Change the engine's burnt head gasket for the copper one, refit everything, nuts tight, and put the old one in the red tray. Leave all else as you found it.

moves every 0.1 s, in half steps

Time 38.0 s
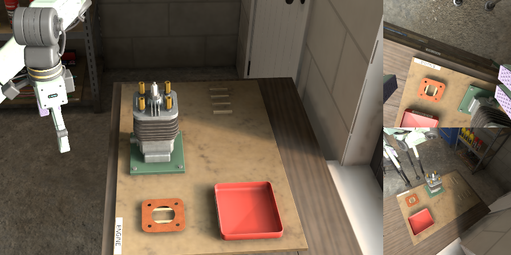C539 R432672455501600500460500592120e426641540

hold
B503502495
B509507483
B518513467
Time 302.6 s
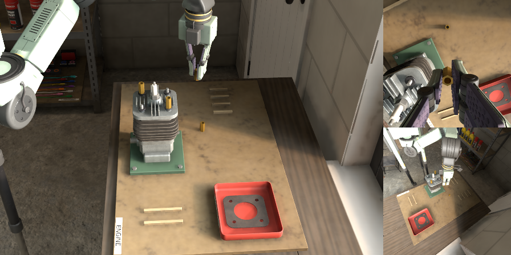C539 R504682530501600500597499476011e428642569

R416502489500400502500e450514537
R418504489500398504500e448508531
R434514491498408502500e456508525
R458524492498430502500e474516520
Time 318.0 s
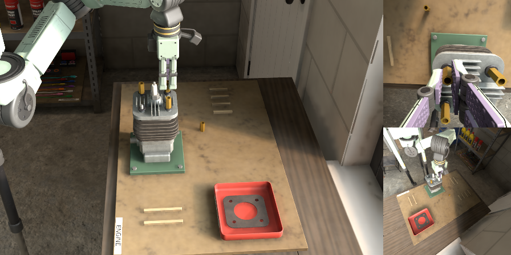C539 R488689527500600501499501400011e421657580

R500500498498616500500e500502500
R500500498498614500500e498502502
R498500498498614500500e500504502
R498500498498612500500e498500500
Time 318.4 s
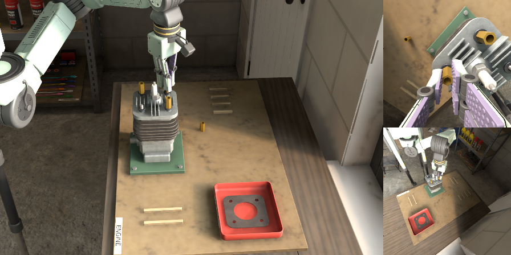C539 R488689527500600501423500436011e421657580

R498500500498614500500e498500500
R498500500498614500500e500504502
R498500500500612500500e498496500
R498500500500616500500e500500500
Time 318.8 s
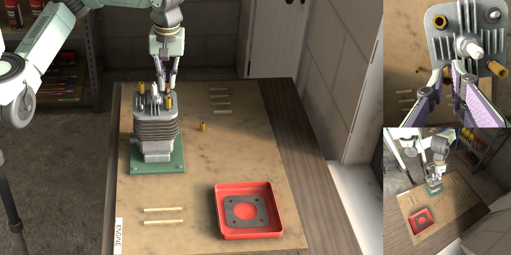C539 R488689527500600500401500517011e421657580

R498500500500614500500e502504500
R498500500500614500500e496496500
R498500500500614500500e500500500
R498500500500612500500e502502500
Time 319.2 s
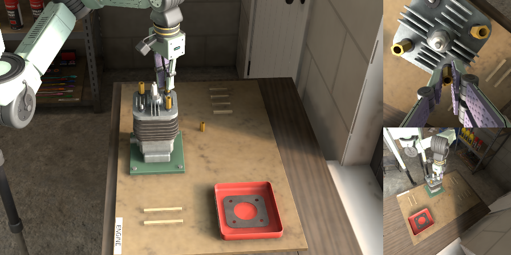C539 R488689527500600500449500586011e421658580

R500500500498616500500e496494500
R500500500498614500500e500504502
R500500500500612500500e512524504
R500500500500606500500e506512502
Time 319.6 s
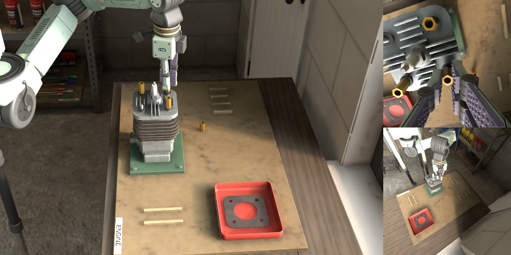C539 R487689527500600500523500597011e422660581

R500500500500566500500
hold
hold
hold
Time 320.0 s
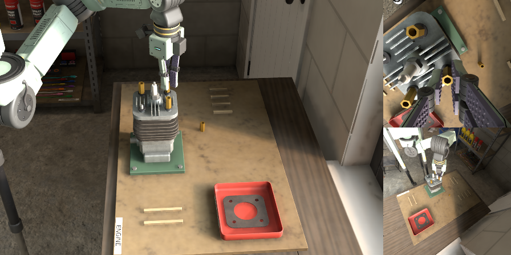C539 R487689527500600500550500587011e422660581

R500500500500496500510
R500500500500486500508
R500500500500446500500e482472496
R500500500500406500500
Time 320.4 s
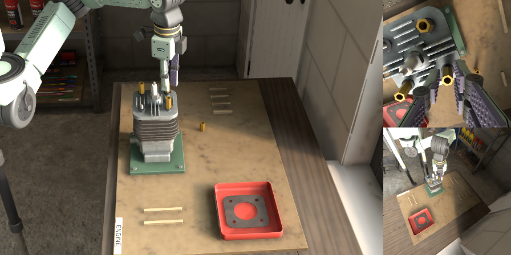C539 R487689527500600500522500598019e420657580

R500500500500392500500
R500500500500390500500
R500500500500388500500e484472492
R500498500500386500500e496496500
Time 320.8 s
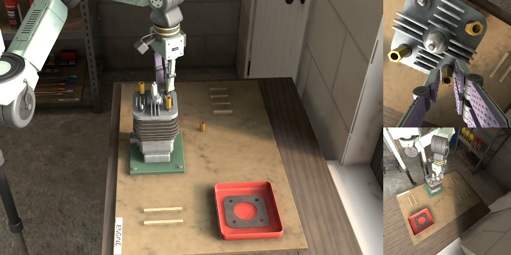C539 R487689527500600500441500581019e416648578

R500500500500388500500e502506502
R500500500500386500500e498500500
R500500500500388500500e500502500
R500500500500386500500e504506502
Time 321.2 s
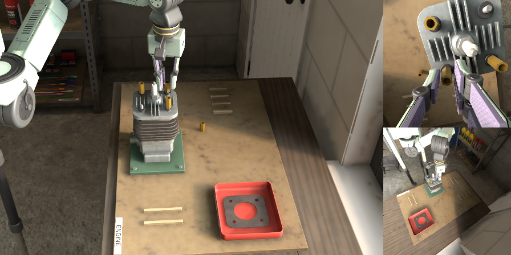C539 R487689527500600500400500508019e416649578

R500500500500386502500e500500500
R500500500500386502500e500498500
R500500500500386500500e502504502
R500500500500386500500e500500500
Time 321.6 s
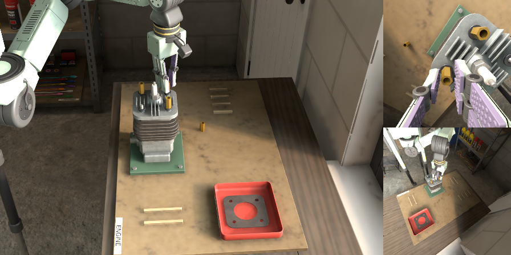C539 R487689527500600500430500429019e416649578

R500500500500386500500e498498498
R500500500502388500500e502502500
R500500500500386502500e504504502
R500500500500388500500e500498500
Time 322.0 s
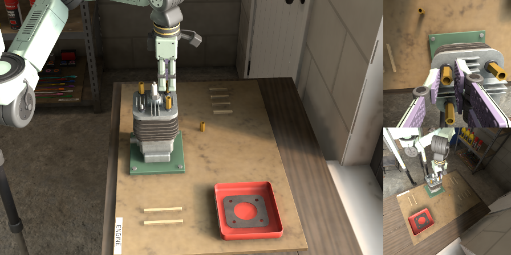C539 R487689527500600500499500400019e416649578

R500500500500388500500e500502500
R500500500500386500500e498496498
R500500500500386502500e496490496
R500500500500386502500e500500500
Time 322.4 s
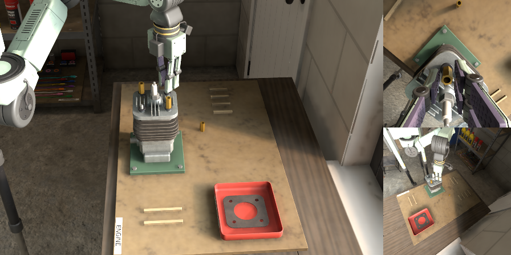C539 R487689527500600500581500442019e415648578

R500500500500386500500e502504502
R500500500502394500500e500500500
R500500500500432500500
R500500500
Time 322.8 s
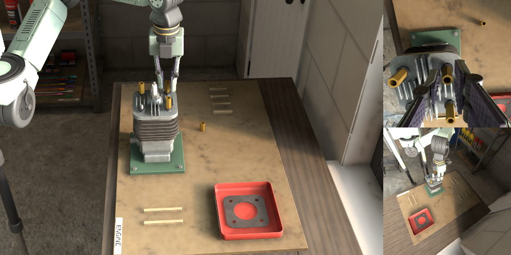C539 R487689527500600500600500500019e415648578

hold
hold
R500500500500504500481
R500500500500514500500
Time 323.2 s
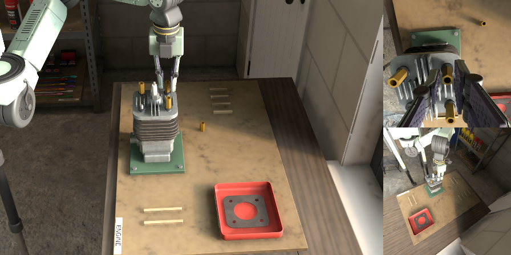C539 R487689527500600500600500498017e415648578

R500500500500554500500
R500500500500594500500
R500500500500610500500
R500500500500612500500e520530506
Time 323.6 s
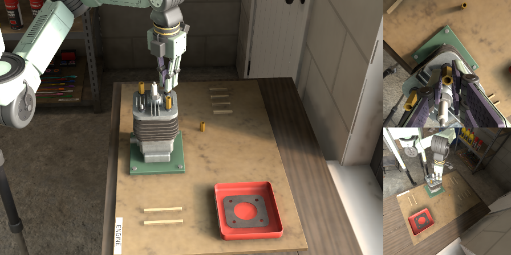C539 R487689527500600500576500434012e419656580

R500500500500612500500e512518504
R500500500500614500500e502506502
R500500500498612500500e494494500
R500500500498614500500e500502500
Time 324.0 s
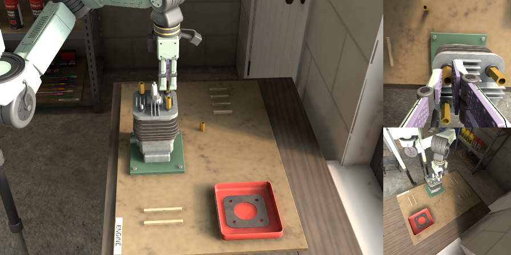C539 R487689527499600500510500400012e421657580

R500500500498612498500e500502500
R500500500498616498500e496496500
R500500498500614500500e502502500
R500500498500612500500e502500500
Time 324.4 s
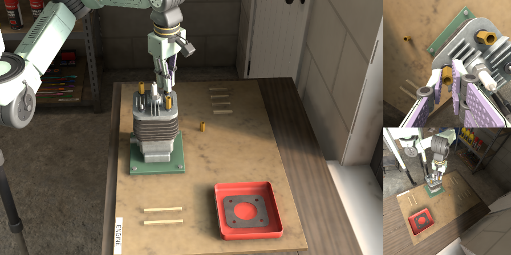C539 R488690527500600501424500435012e421657580

R500500500498616500500e498498500
R498500500498616500500e498502502
R498500500500614500500e500502500
R498500500500614500500e500500500
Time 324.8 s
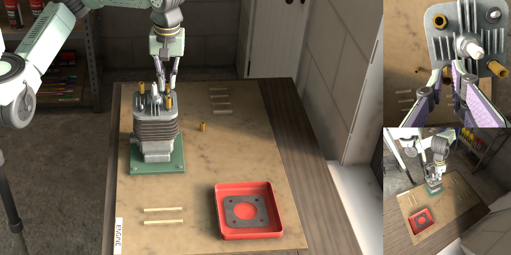C539 R488690527500600500401500517012e421657580

R498500500500614500500e500500500
R498500500500614500500e500498500
R498500500500612500500e502502500
R498500500498614500500e498498500
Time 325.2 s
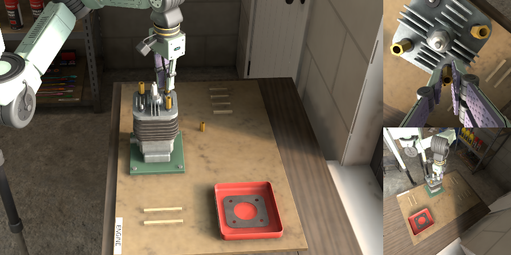C539 R488690527500600500449500586012e421657580

R498500500498616500500e498500500
R498500500500612500500e502506502
R500500500500614500500
R500500500500608500500e508512502
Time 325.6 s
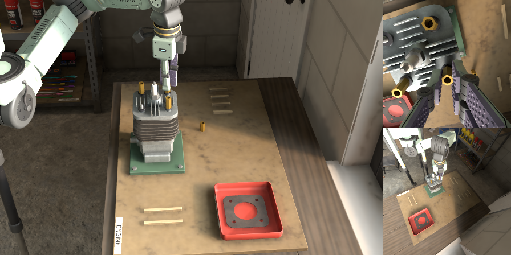C539 R488690527500600500522500597012e422660581

R500500500500566500500e496492498
R500500500500522500500
hold
hold
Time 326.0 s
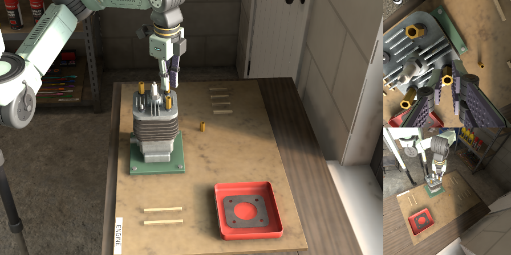C539 R487690527500600500550500587012e422659581

R500500500500496500510
R500500500500486500507
R500500500500446500500e484474496
R500500500500406500500
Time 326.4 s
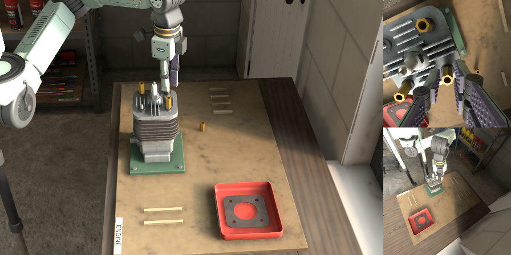C539 R488690527500600500523500597019e420657580

R498500500500390500500e470450488
R500500500500388500500e478464490
R500500502500388500500e490482494
R500500502500388500500e498498500
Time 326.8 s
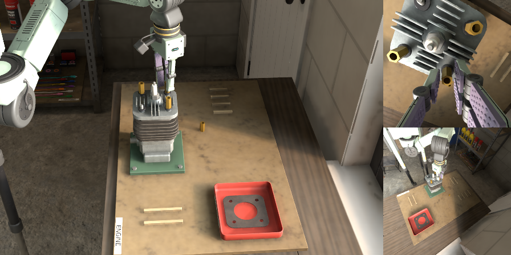C539 R487690527500600500450500587019e416649578

R500500500500386500500e504506502
R500500498500386500500e502502500
R500500500500386500500e500498498
R500500500500388502500e502502500
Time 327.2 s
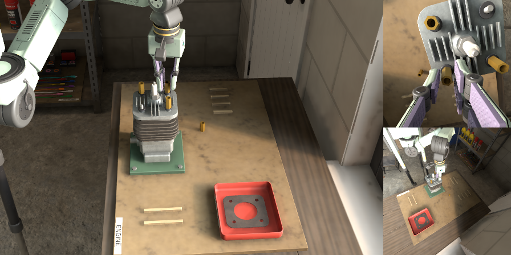C539 R487690527500600500400500507019e416649578

R500500500500388502500e498494498
R500500500500386500500e498494498
R500498500502388500500e500504502
R500500500500384500500e500502500
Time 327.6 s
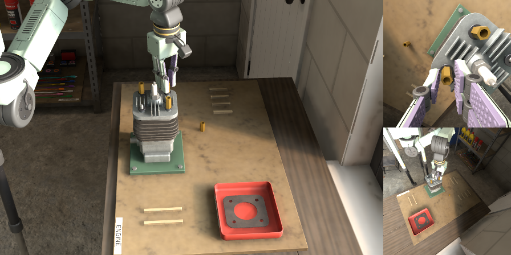C539 R487690527500600500430500429019e416649578

R500500500500386500500e498498500
R500500500500388500500e502504502
R500500500500386500500e504504500
R500500500500386502500e500496498
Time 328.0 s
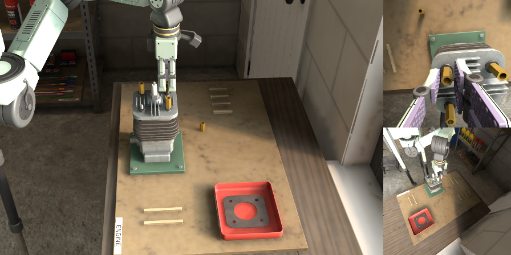C539 R487690527500600500509500400019e416649578

R500500500500386502500e502500500
R500500500502386500500e504506502
R500500500502386500500e500500498
R500500500500386500500e498498498
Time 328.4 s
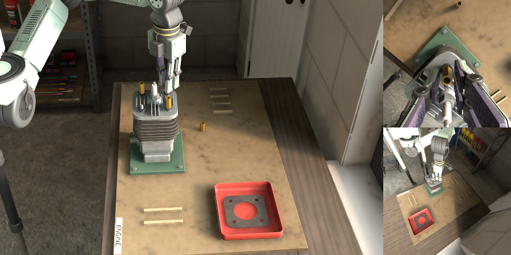C539 R487690527500600500575500434019e416649578

R500500500500386500500e502504502
R500500500500394500500e498496500
R500500500500436502500
hold
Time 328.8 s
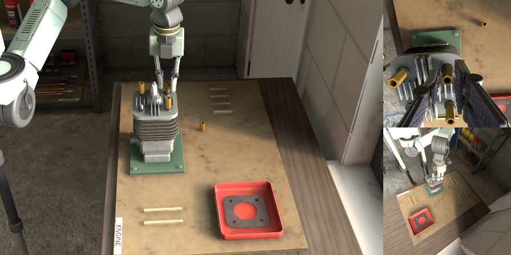C539 R487690527500600500600500499019e415648578

R500500500500498500500
hold
R500500500500500500481
R500500500500504500500
R500500500500514500500
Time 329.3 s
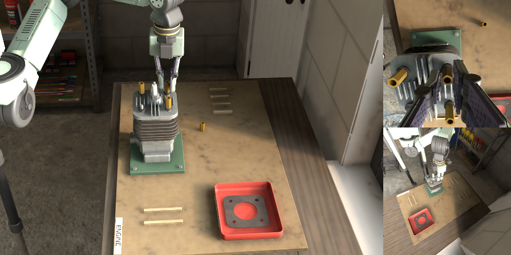C539 R487690527499600500600501499013e415648578

R500500500500548498500
R500500500500580498500
R500500500500596500500
R500500500500598500500
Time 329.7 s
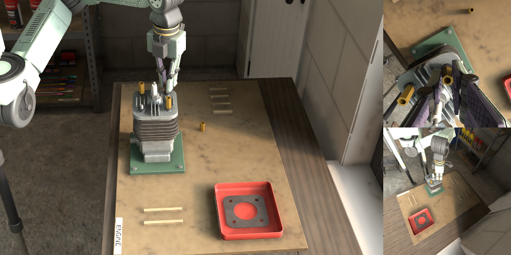C539 R487690527500600501591500458012e419654580

R500500500498598500500e510520504
R500500500498598500500e504510502
R500500500500596498500e498502502
R500500498500598498500e496494500
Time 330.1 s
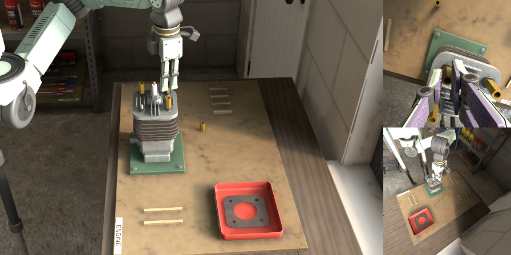C539 R487690527500600500529500404012e420657581

R500500498500596500500e500500500
R500500498500598500500e502502500
R500500500500600500500e502504500
R500500500500600500500e496496500
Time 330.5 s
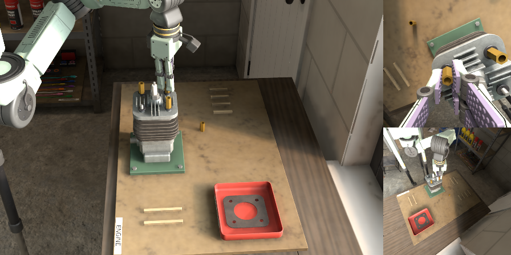C539 R488690527500600500456501410012e420658581

R500500500500596500500e502506502
R500500498500598500500e500500500
R498500498500598500500e498498500
R498500500500600500500e496496500
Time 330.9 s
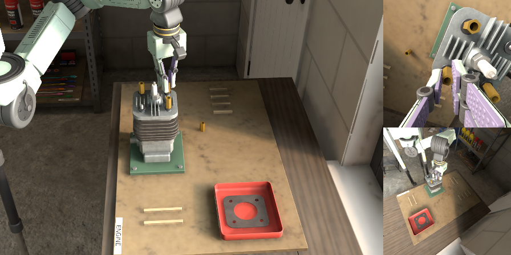C539 R488690527500600500407501463012e420657581

R498500500500600500500e502506502
R498500500500596500500e500500500
R498500500500580500500
R498500500500562500500e498498500
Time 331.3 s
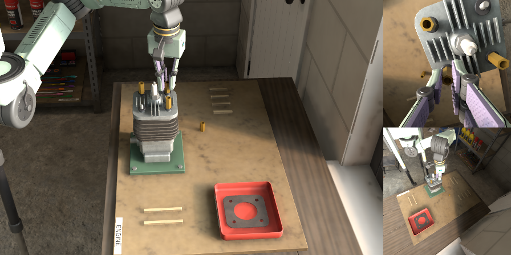C539 R488690527500600500405500531012e421658581

R498500500500554500500e494488498
R498500500500552500500
R498500500500554500500e504508502
R498500500500554500500e496492498
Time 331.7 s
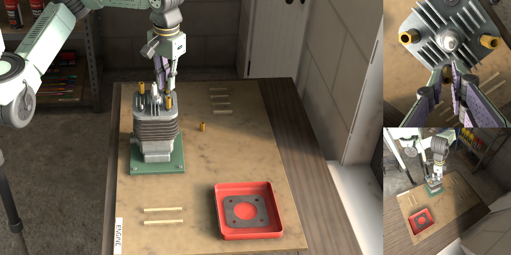C539 R488690527501600500425500566012e421658581

R498500500500554500500
R498500502500550502500e504510502
R498500502500538502500
R498500502500526500500e496496500
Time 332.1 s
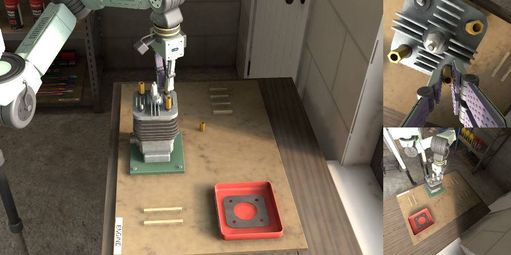C539 R488690527500600500451500587012e421659581

R498500502500520500500e492486498
R498500502500518500500e492488498
R498500502500516500500
R500500502500516500500
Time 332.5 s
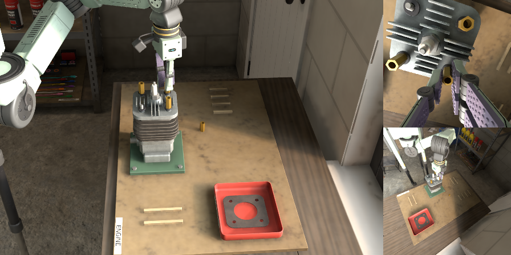C539 R488690527501600500466501594012e420657581

R500500502502518500500
R500500502502518500500
R500500502500518500500
R500500502500518500500
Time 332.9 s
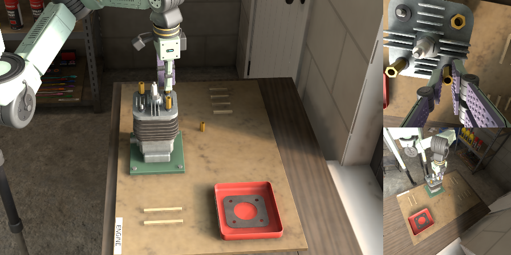C539 R488690527500600500478500597012e421658581

R500500500500518500500e498498500
R500500500500520500500e492488498
R500500500500534500500e492488498
R500500500500546500500
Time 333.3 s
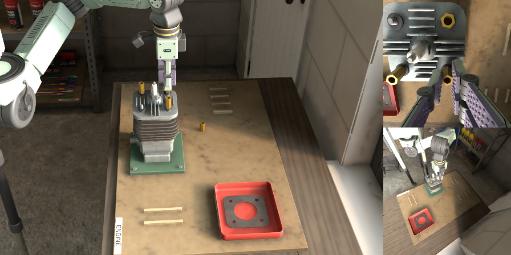C539 R487690527500600500498500600012e420657581

R500500500500552500500
R500500500500552500500
R500500500500540500500
R500500500500480500500
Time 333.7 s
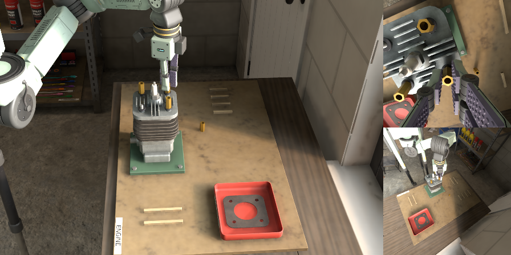C539 R487690527500600500532500595012e422661581

hold
hold
hold
hold
R500500500500500500510
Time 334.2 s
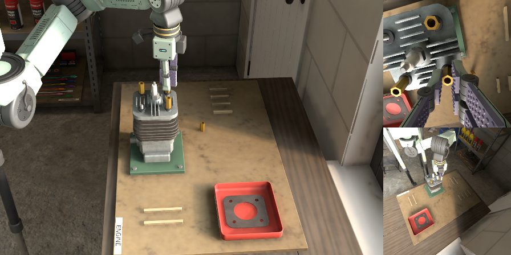C539 R487690527500600500518500598011e422660581

hold
hold
hold
R500490500
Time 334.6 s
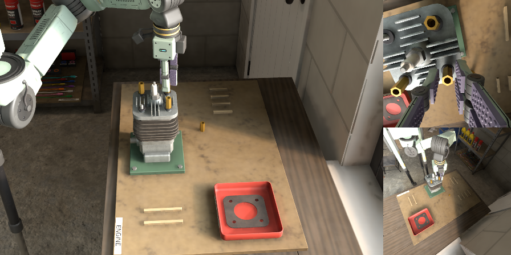C539 R487690527500600500518500598021e422660581

R500470500
R510458506500486500500
R528462518500462500500
R552476535500438500500e506460478
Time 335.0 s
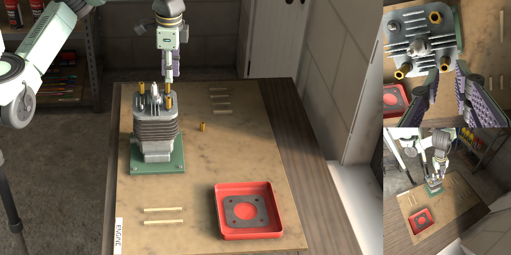C539 R490682529500600500505500600021e422655579

R577492553500420500500
R585514557502408500500
R575542549502400500500
R556570537502398500500
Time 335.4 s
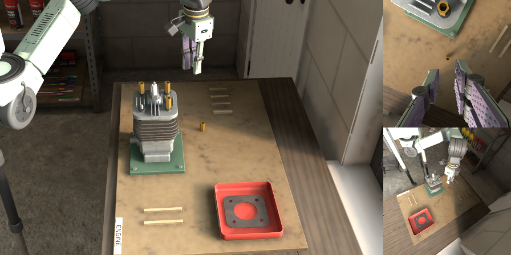C539 R507685540499600500441499581021e427650574

R538594526502396498500
R522612516502396498500
R510618508500402498500e500550524
R504616502500410498500e500554524
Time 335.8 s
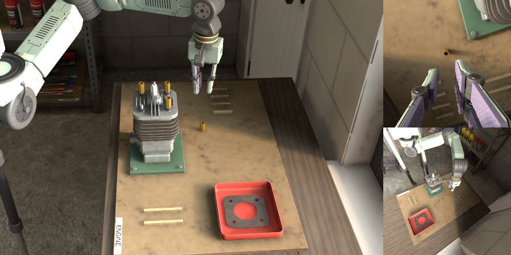C539 R512708544500600500402499518021e429657576

R500614500500414500500
R498592498500434500500
R498564498500462498500
R498540500500484498500
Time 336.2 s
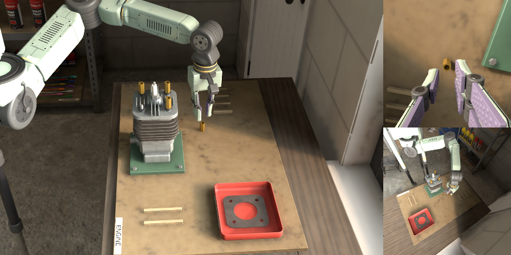C539 R512728544500600500405500469021e429664579

R500514500500496500500
R500502500
hold
hold
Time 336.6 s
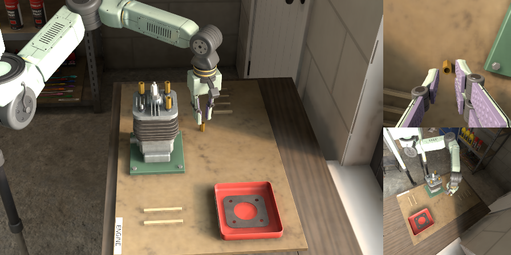C539 R512730544500600500406500467021e429665579

R500516500500502500500
R500530500500506500500
R500534498
R500530498
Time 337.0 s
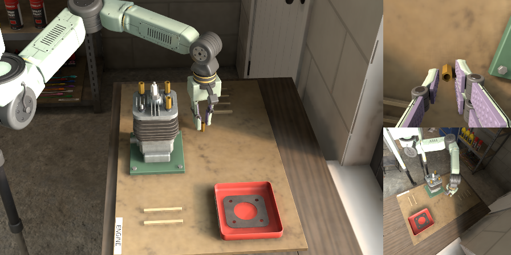C539 R512736544500600500405500470021e430667580

R500518500
hold
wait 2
R500500500500500500479
hold
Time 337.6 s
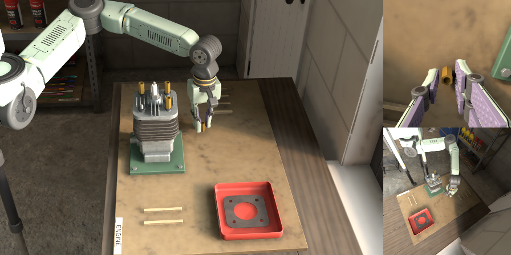C539 R512738544500600500405500470021e430668580

hold
hold
hold
hold
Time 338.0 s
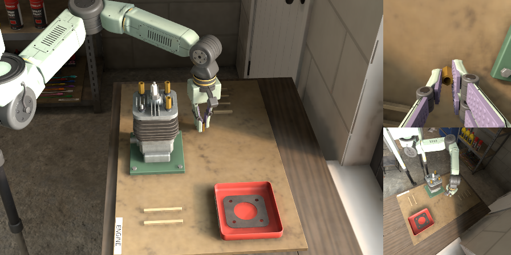C539 R512738544500600500405500470013e430668580

R500488500
R500468500
R500440500500486500500
R500412500500460500500
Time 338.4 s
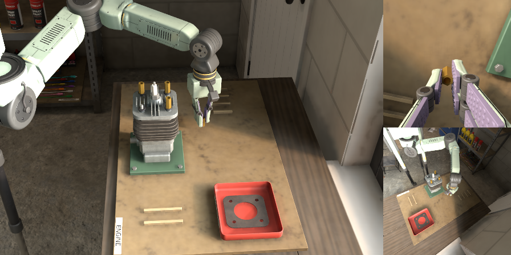C539 R512733544500600500405500468012e429665579

R500394500500438500500e496460488
R500384502500418500500e496458486
R500382502500408500500e500464484
R500382500500406502500e504458478
